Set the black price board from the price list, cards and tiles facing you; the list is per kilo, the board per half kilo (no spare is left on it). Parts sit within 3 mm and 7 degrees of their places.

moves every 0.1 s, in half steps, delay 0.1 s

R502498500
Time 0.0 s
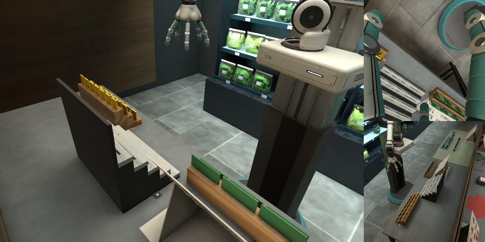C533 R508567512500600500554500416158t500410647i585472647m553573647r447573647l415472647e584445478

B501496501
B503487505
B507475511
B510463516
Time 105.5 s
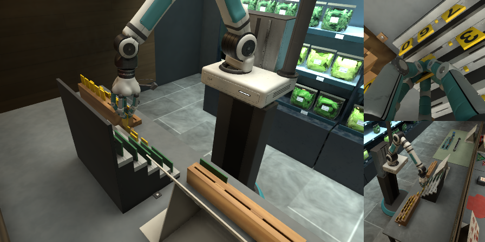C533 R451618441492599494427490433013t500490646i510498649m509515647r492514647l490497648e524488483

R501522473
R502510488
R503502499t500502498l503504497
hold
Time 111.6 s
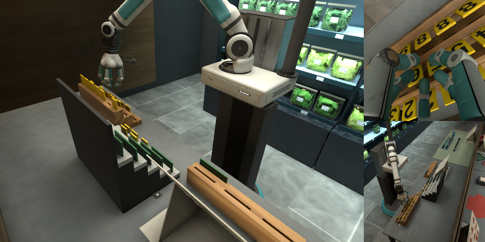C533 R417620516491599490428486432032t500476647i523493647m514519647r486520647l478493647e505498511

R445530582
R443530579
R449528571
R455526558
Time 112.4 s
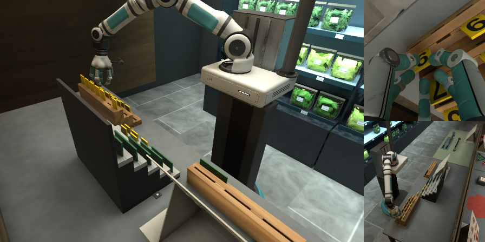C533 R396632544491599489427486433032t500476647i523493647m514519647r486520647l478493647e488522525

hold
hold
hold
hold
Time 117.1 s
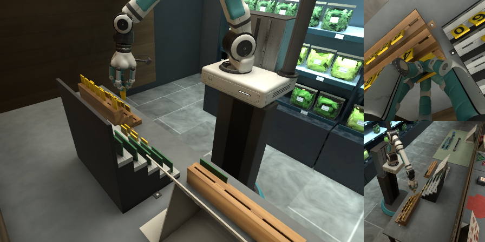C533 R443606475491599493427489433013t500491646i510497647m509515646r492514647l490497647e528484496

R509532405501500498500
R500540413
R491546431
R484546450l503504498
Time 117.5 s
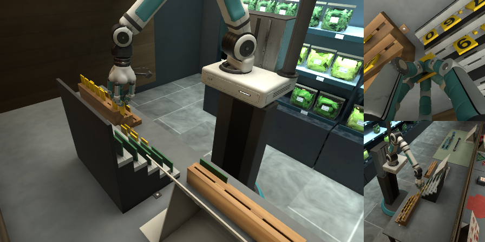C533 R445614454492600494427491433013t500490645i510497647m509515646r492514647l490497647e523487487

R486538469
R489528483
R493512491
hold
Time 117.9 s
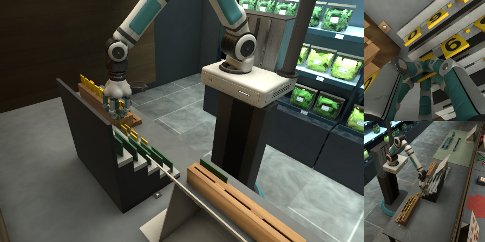C533 R442622446492600494427490433013t500490645i510497647m509515646r492514647l490497647e516493482

R501498503
hold
Ri497504498
hold
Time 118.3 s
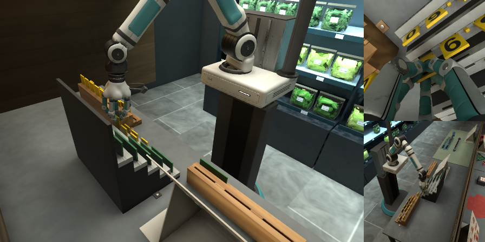C533 R441623445492599494427490433013t500490645i510497647m509515646r492514647l490497647e516493482

hold
R501498504
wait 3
Rt500502499
hold
Rl502505498
R502502501499498502500
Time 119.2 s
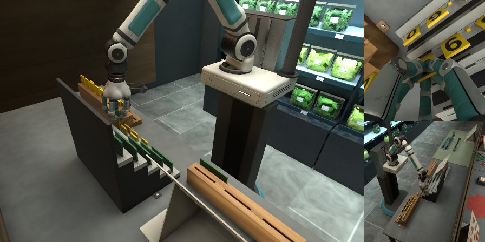C533 R441623446492599494427490433013t500490645i511497647m509515646r492514647l490497647e516493482

R501506503499496502500
R501508503
R501508503
R502510501
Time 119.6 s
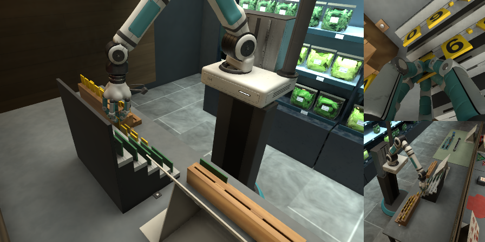C533 R441624446492599493428489431013t500490645i511497647m509515646r492515647l490498647e515493482

R500514500
R497516497499500502500
R497514497499500504500
R498508499
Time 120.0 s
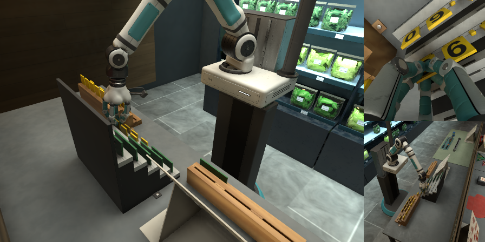C533 R441628445491599493428489431014t500490645i510497647m509515646r492515647l490498647e513495481

hold
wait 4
Rt500499499i500503498m499497498r500495498l499504498
Rt500491500i507501500m502500500r497500499l491502500
Rt500485501i514498501m504503501r495503500l484499501
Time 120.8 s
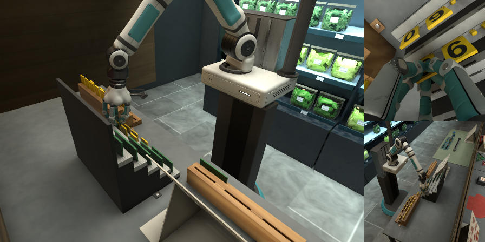C533 R441628445490599493428488432014t500490645i510497647m509515646r492515647l490497647e513495480

Rt500485501i515498501m505504501r494505500l483499501
Rt500491501i513497501m505505501r494505501l487498501
Rt500497500m505505501r494505501l493497500
R500494500t500501500i501499500m505506502r495506502l498498500
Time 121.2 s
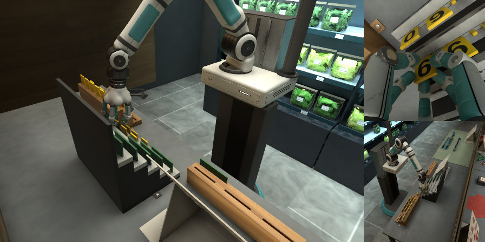C533 R441628445490599493428488432027t500474646i524495647m511516645r489516645l475496647e513495480

R500488500i498500500r495506503l502499500
R500480500i497500500m503506502r497506503l503500500
R499470502l503500500
R507460511t500501500l503500499
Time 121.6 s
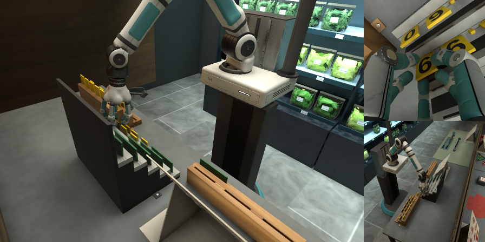C533 R441626445490599493428488432034t500475646i525494647m516520647r484519647l474494647e514494481

R516456527i499499500m499499500r502499500
R519452552498500499500m498497500r502497499
R516448574l501499500
R507456592498502499500i499500499m498498499r501498499l501499500
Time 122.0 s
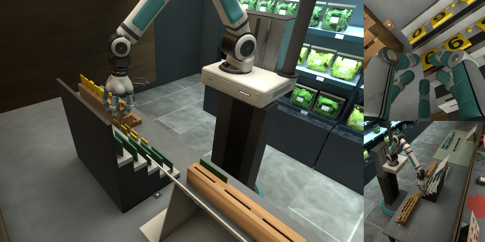C533 R443619449490599493428488431036t500476646i524493647m516522647r484522648l476494646e521489486

R498470604
R485492605
R471512602500502500500t500501501
R463532584
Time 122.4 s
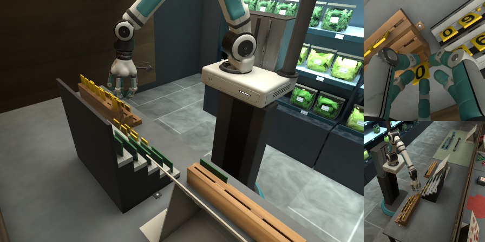C533 R443611472490599491428487432032t500476646i523493646m514519646r486520647l477493646e526485495

R462544563500500500500
R467542539
R477534523
R488520510499502502500
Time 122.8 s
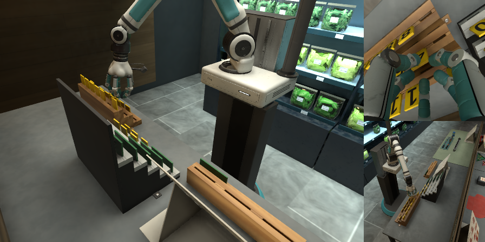C533 R434619486491599490427487433031t500477647i523493646m513519646r486520647l477493646e516489499

hold
R502498501
hold
hold
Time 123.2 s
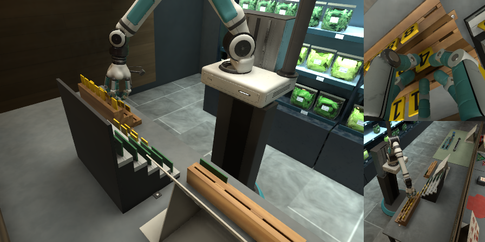C533 R433622487490599490427486433031t500477647i523493646m513519646r486520647l477493646e514491499

hold
R502508501
R502518501502498501500
R502522501
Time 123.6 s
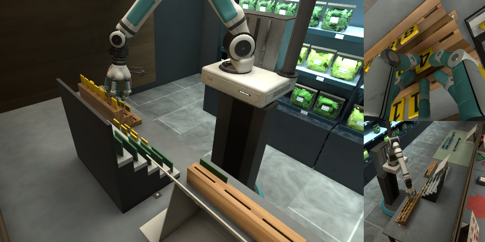C533 R433624487490599490427486433031t500477647i523493646m513519646r486520647l477493646e513491499

R502520501500500500500t500502500i499500500m500499500r501498500l501500500
R502514501t500506500i496501500m498496500r503496500l504501500
R502506501r503496500
R502502501t500506500i496501500m497497500r504496500l505501500
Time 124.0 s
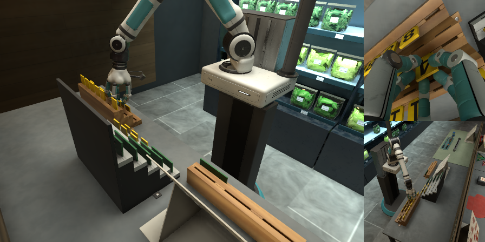C533 R433628487490599491427486433026t500481647i521494646m513517646r487517647l479493647e511493499

Rt500506500i496501500m497496500r504496500l505502500
Rt500506500i496501500r503496500l505502500
Rt500506499i496501500m497496500r503495499l505502500
Rt500506500i495502500m498498500r500499500l505502500
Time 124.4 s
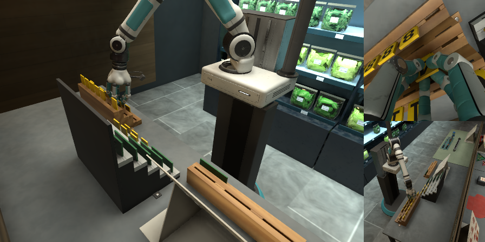C533 R433628487490599491427486433015t500488647i517494647m510514647r491514647l484494647e510493499

Rt500506500i495502500m500500499l506502500
Rt500505500i495502499m501500499r500500499l506503499
Rt500504499i494503499l507503499
R504492501i493503499m500499500l509503500
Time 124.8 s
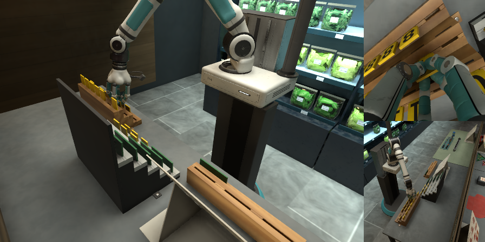C533 R433628487490599491427486433012t500493648i514495648m510515647r491514647l487496648e510493499

R504484501m500499500r500498499l510503500
R502476501i491503500
R504470499t500504498i490503499m498496498r502496498l510503496
R517464495t500506497i491503494m497494497r503493497l511504493
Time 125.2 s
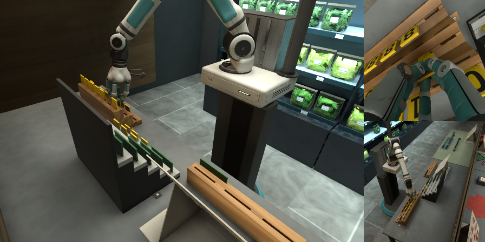C533 R433624487490599491427486433013t500493648i512497650m510516647r490515648l489497652e512492499

R533462486
R546458468t500505497i493502493r503494497
R551456448501500498500l510503494
R547460430
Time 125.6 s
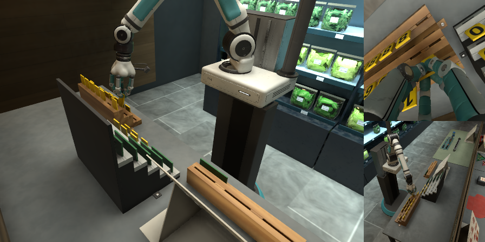C533 R440616482490599491427486433010t500495647i512497649m509514647r491514647l489497650e521487498

R541468417t500506496i488503493m495492495r505491495l514505491
R537476409501500498500t500509494i484505490m493489493r507488493l518506489
R532480405t500509495
R527484403501500498500l519505489
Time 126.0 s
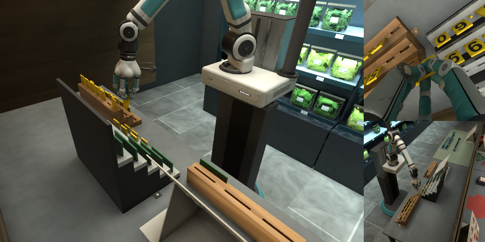C533 R449610463491599492427488433008t500496646i511497648m508513646r492513646l490498650e529483493

R523488402
R521492401
R517496402
R514500403499498497500
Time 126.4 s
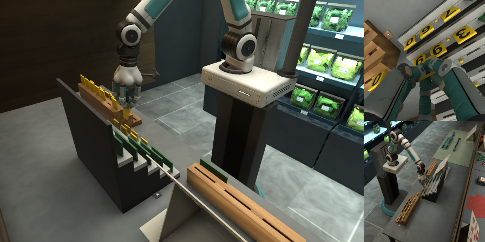C533 R453608441491599493427489433008t500496646i511497648m508513646r492513646l490497650e531484486

R511502406
R507506417
R506510432500500500500
R501512451
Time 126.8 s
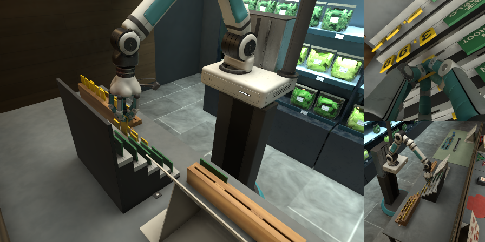C533 R455609422492599493427490432007t500496646i511497648m508513646r492513646l490497650e527488478

R496512469
R496506488m495490494
R499502497
hold
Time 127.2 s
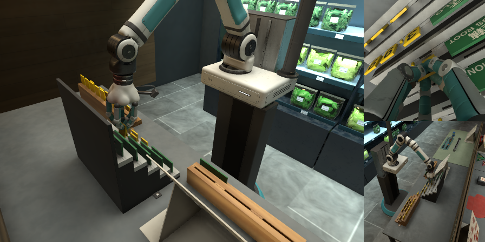C533 R455611415492599494427490432007t500496646i511497648m508513646r492513646l490497650e525491473

hold
R496500505508498490500
R494502506518498481500
R494508504514498486500
R497510501
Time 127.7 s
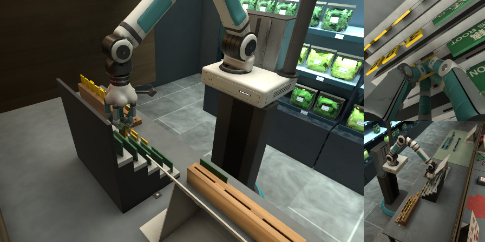C533 R454612416497600497427496431007t500496646i511497648m508513646r492513646l490497650e521494470

R499510502
R500512500497500501500
R498516499490500511500
R498516499482500521500r506488493
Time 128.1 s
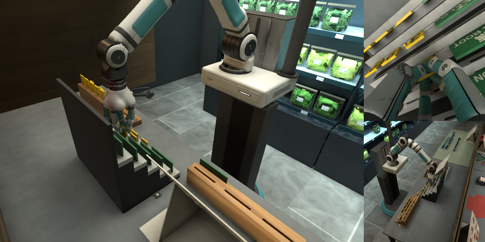C533 R454615416501600501428501431007t500496646i511497648m508513646r492513646l490497650e519496469

R499508502486500516500m495489494
R499502502494500506500i485504491
hold
R499500502
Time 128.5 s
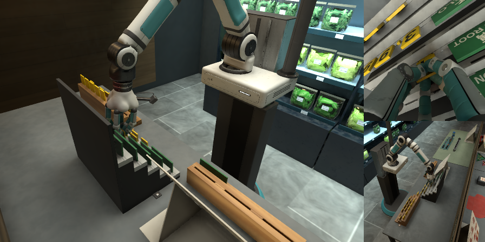C533 R453617415491599492428488431008t500496646i511497648m508514646r492513646l490497650e522493471

Rt500506496i488503493m496491495r504491495l514505492
Rt500502499i496501498m499497499r501497499l505502498
Rt500499500i501500500m500501500r500501500l499500499
hold
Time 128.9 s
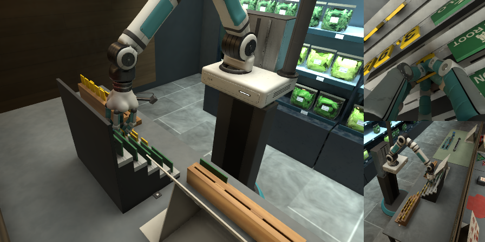C533 R453617415491599492428488431009t500495646i512497648m508515647r492514647l489497650e522493471

Rm501500499r499500499l499500498
Rt500499500i500500499m501500500r499500500l500500499
Rt500497500i502499499m502502500r498502500l498499499
Rt500491500i504498499m506506500r494506500l494498498
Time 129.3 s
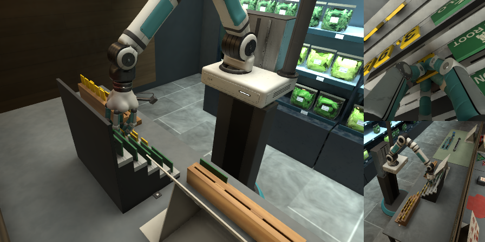C533 R453617415491599492428488431011t500494646i513496648m509515646r492515646l487496649e522493471

Rt500490499i506498499m509510500r491509500l491497497
Rt500486500i509497499m512514500r488513500l488497496
Ri507498499m512514501r488514501l493498499
Rt500493501i504499500m511514502r490514502l497499501
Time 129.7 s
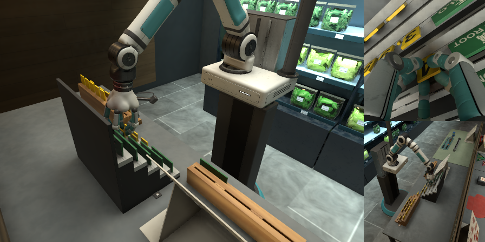C533 R454617415491599492428488431030t500481646i520494647m516520643r485519644l478493645e522493471

R496500499m509513503r492513503l501500501
R496494499m507513504
R494488498r494512504
R495478496m504512505r495511505
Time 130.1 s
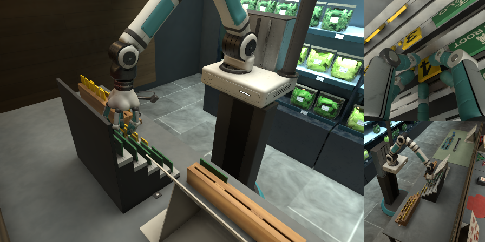C533 R454616416491599492428488431043t500476647i523493647m521525644r480524644l477492646e523493471

R492466499
R485468518m502510504r498509504
R477478545m496495500r504495500
R467482567m494490498r507490498
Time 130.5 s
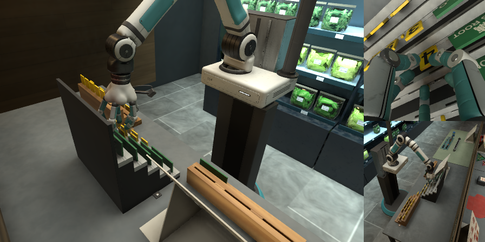C533 R451611418491599492428488431057t500476647i523493647m525536649r476534649l477492646e524491473

R460484581m493489498r507489498
R453488589m495492498
R449490594499502502500r503495499
R448492596m498496500
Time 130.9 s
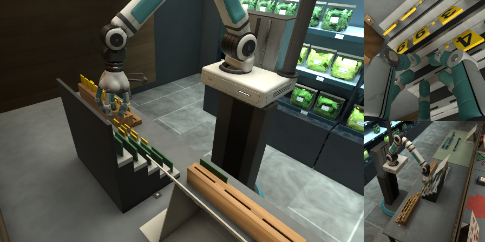C533 R442608435491599492428488431039t500476647i523493647m518525647r483523647l477492646e522489480

R448492596m498497500r502497500
R447494593m498497500r502497500
R447496593m498497500
R448498596500502500500
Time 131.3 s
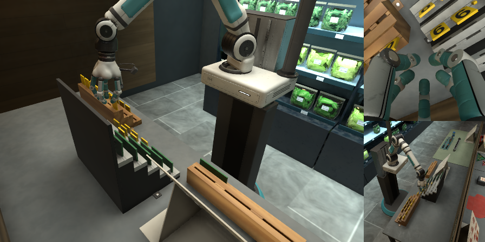C533 R430607456491599491428487432034t500476647i523493647m515521647r485520647l477492646e518490488

R448498596
R449498594499500502500m499499500
R447500592499500502500
R447502593
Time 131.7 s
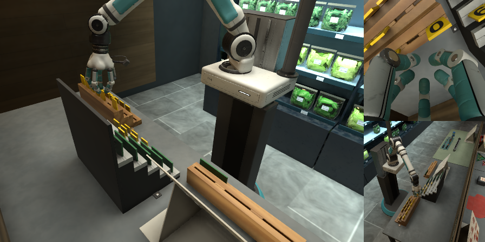C533 R418607476490599490428486432032t500476647i523493647m514519647r486519647l477492646e512493495

R447502593
R447504592
R449506588
R455506577499502502500
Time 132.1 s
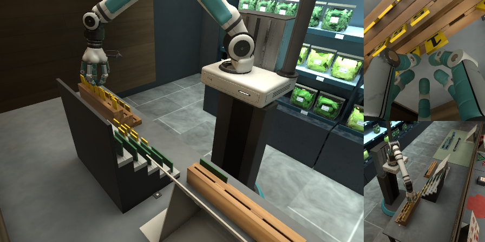C533 R406608496490599490427486433031t500476647i523493647m514519647r486519647l477492646e504498502

R462508565
R470510547
R479510529
R491504514
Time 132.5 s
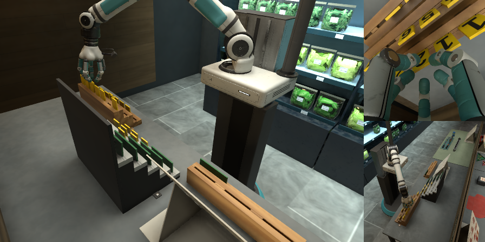C533 R398611509490599490427486433031t500476647i523493647m514519647r486519647l477492646e497505508

hold
hold
R503498499
R503500499
